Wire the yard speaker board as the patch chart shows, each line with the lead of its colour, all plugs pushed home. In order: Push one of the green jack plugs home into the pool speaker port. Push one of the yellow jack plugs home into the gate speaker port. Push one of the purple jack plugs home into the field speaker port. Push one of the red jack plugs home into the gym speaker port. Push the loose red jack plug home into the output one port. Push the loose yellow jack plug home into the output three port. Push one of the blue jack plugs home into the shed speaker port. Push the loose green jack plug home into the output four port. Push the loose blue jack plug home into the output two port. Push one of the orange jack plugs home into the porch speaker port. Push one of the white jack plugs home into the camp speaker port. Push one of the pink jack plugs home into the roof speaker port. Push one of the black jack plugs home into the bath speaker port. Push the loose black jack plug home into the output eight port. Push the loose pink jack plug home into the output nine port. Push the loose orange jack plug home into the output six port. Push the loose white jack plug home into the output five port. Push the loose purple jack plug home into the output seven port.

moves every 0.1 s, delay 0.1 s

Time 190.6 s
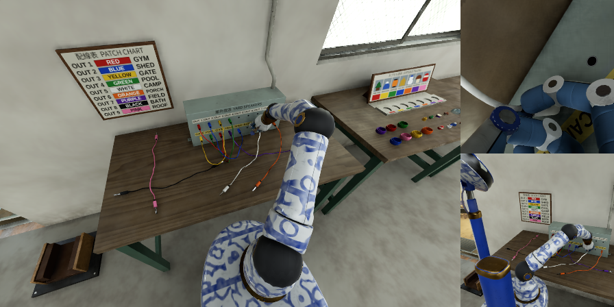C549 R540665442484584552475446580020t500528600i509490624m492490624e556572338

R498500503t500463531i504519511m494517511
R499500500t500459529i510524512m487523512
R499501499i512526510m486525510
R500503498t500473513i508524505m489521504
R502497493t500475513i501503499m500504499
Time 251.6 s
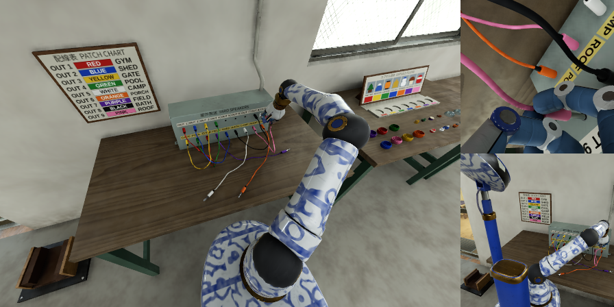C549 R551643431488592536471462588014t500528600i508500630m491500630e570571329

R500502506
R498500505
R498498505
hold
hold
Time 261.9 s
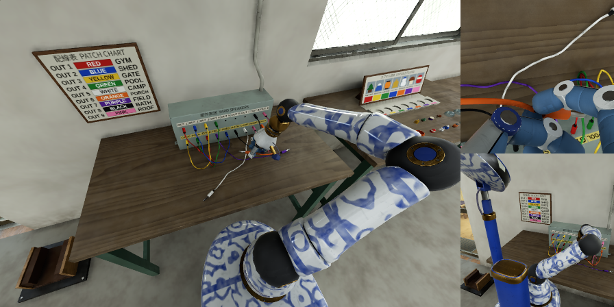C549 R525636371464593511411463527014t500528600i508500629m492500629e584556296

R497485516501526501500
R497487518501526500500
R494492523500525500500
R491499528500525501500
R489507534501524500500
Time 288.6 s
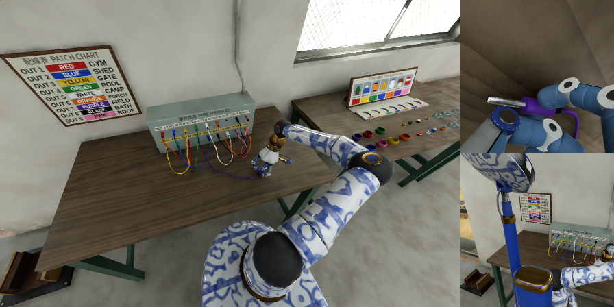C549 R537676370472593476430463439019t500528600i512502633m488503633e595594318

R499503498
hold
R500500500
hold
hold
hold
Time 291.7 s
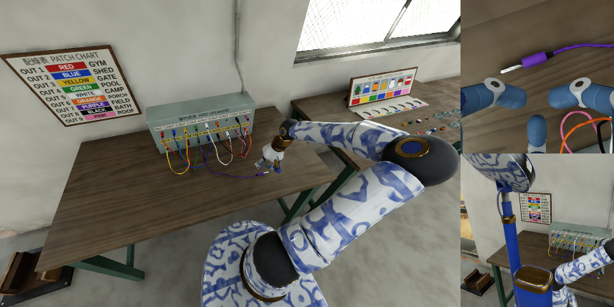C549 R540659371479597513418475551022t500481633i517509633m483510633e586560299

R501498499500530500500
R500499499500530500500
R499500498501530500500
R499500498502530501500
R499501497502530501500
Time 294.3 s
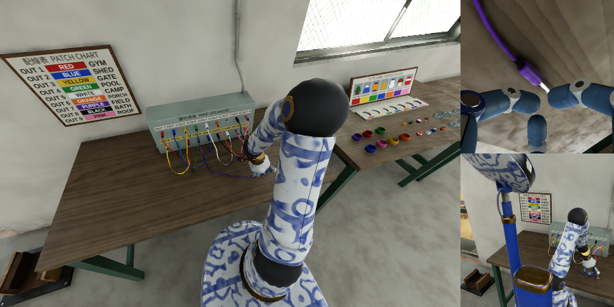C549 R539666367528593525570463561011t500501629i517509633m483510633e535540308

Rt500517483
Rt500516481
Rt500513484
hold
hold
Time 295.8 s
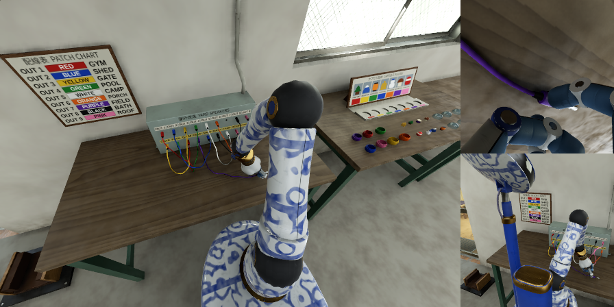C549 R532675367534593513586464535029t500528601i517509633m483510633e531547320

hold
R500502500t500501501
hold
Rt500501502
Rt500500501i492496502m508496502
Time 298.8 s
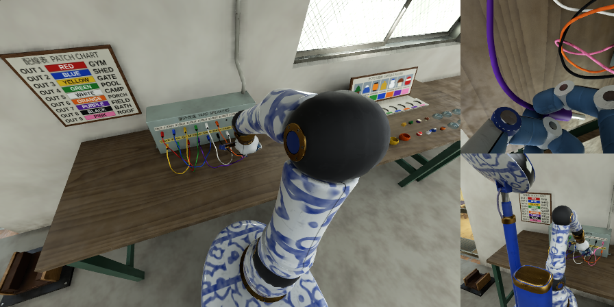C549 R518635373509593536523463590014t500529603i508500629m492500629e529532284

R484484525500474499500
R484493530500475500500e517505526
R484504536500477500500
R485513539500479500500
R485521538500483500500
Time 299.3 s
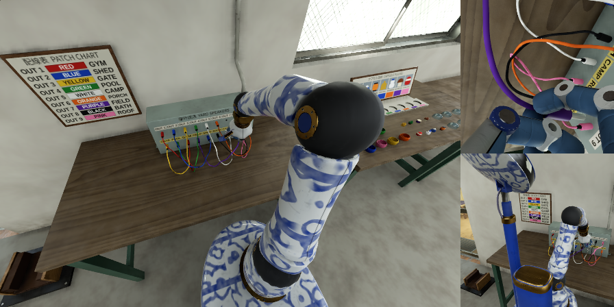C549 R509632388494593537485463592014t500529603i508500629m492500629e535534294

R488523536500487500500
R490521534501491500500
R491518531501495500500
R492513524501498500500
R494509518501499500500
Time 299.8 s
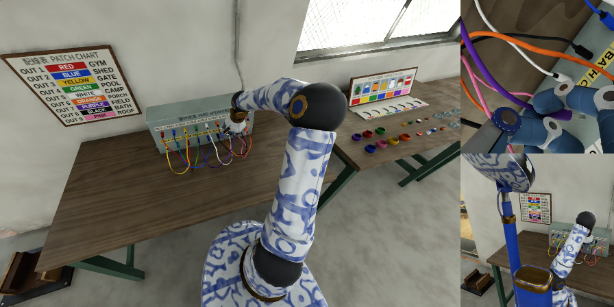C549 R503643407487593534468463587014t500529603i508500629m492500629e541548319

R497505510
hold
hold
hold
R500500500
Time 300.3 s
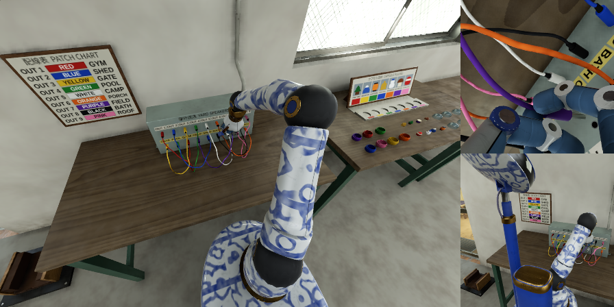C549 R502645410487593535467463587014t500529603i508500629m492500629e541549322

hold
R498497506501501500500
R496494513501502500500
R497497515
R499501512
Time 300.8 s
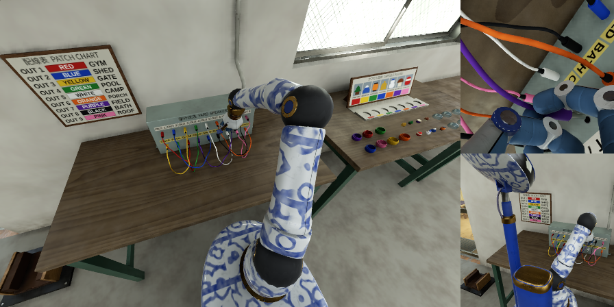C549 R501643415487593536469462587014t500529603i508500629m492500629e539551324

R501503508
R501502507
R499500506
R497498505
hold
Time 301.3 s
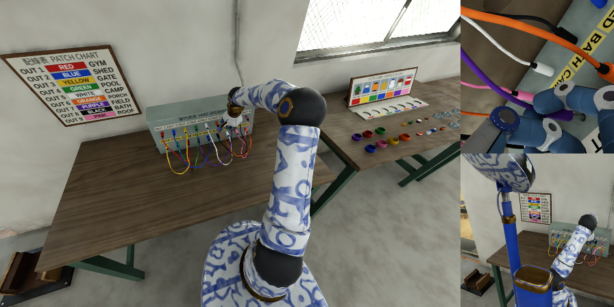C549 R500644418487593536469462587014t500529603i508500629m492500629e539554327

hold
hold
R498500506504501502500
R495500513507501503500
R494499517508500503500
R494500519508500503500
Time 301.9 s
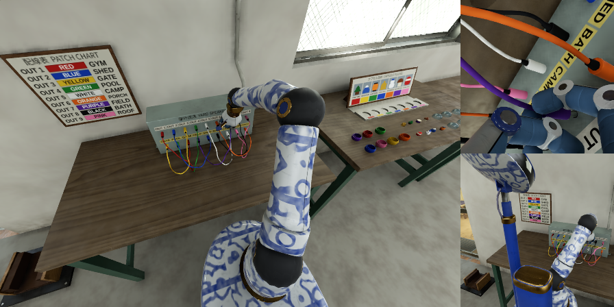C549 R499644422485590542471456585015t500529603i509498627m492498628e538554328

R494500520508500503500
R494501519507500502500
R495500513505500501500
hold
hold
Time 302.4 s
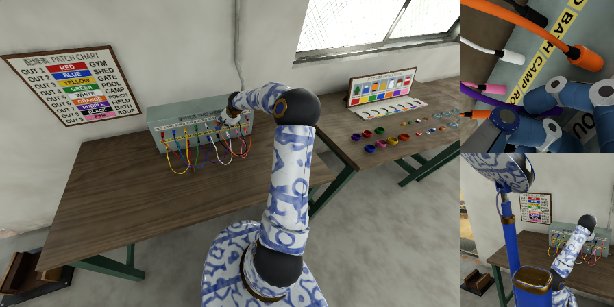C549 R497644428483584551472446580019t500529603i509491623m492491623e537554329

Rt500499498m509505499
Rt500489511i498510509m501512509
R498501505t500462529i506516512m494518512
R500501500t500459528i512522512m489524512
R500503498i513524510m488526511
R500505497t500471515i507520504m491522506
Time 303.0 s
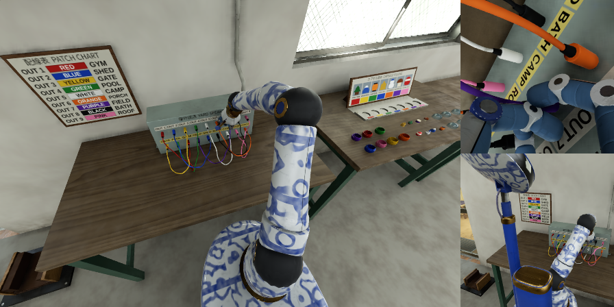C549 R498642427482583552473445579006t500502622i515504634m485504633e537553327

R502497493t500472514i500503499m499503499e506497494
R505485491t500472513i496496497m503495497
R517476486501504498500t500479509m505493497
R529473477502509495500t500490503i497496498
R539478470503512493500t500508498
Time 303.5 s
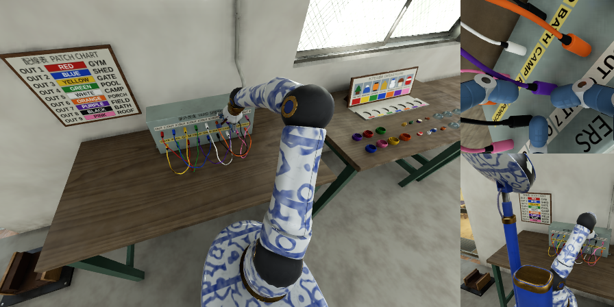C549 R503634420487584553475445580031t500469637i517510633m483510633e538545316

R547486467502513492500t500513496
R550489466500513493500t500513497
R551490466499512495500t500507498
R552491466498511496500t500503499
R553491466496509498500
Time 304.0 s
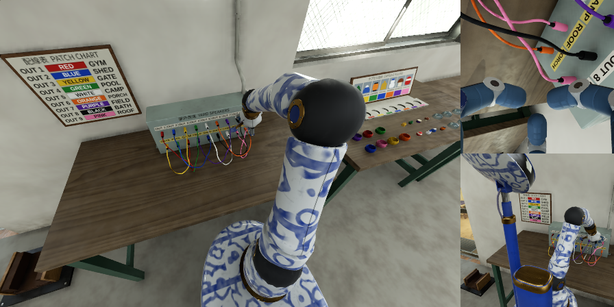C549 R529627403508583555487446583020t500482633i516509633m484509633e535534295

R553491466494507501500
R553492466492505503500
R552492466491503506500
R549493468490501508500
R538494475492500508500
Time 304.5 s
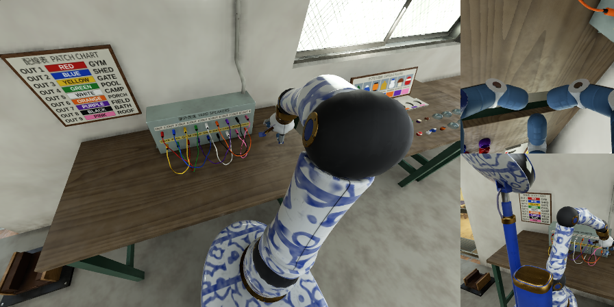C549 R557622384508589544498456590020t500482633i516509633m484509633e536532284

R527496483494499507500
R514498491496499504500
hold
hold
hold
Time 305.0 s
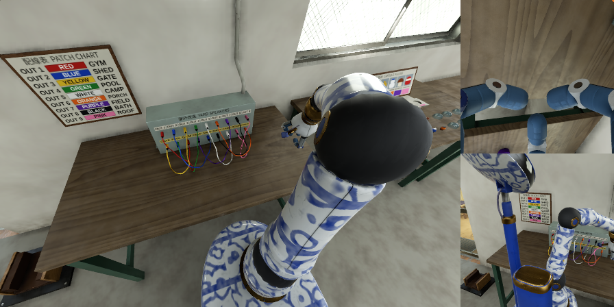C549 R567621378500593538500462593020t500482633i516509633m484509633e538532284

hold
hold
hold
hold
hold
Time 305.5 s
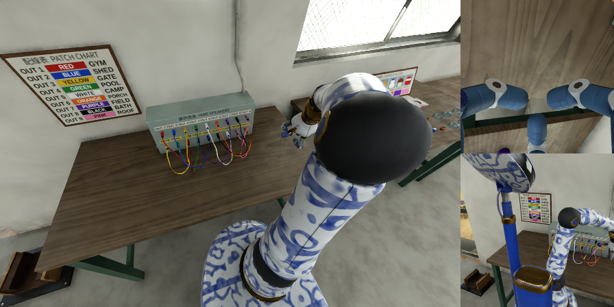C549 R567621378500593537500463593020t500482633i516509633m484509633e538532284

hold
hold
hold
hold
hold
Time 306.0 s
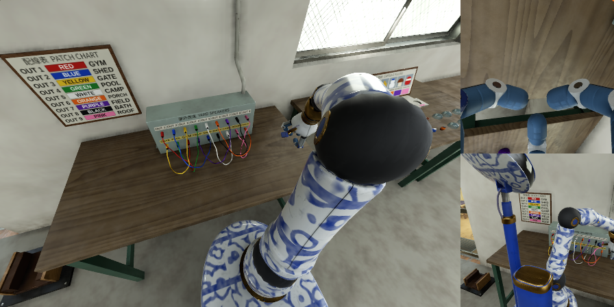C549 R567621378500593537500463593020t500482633i516509633m484509633e538532284

done
